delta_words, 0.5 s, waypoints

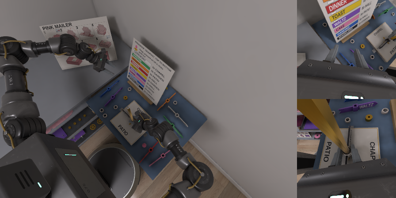R -88 896 226, -61 70 37, 52 0 86, 27. L -220 787 530, 64 77 -7, -10 0 -100, 50. Base. Camera 961, 2 92 38, 100 -2 0

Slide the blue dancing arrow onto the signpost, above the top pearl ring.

R right 6 up 6 near 3 tipaway 0 open 18 L left 2 down 5 near 2 ccw 2 B500500500
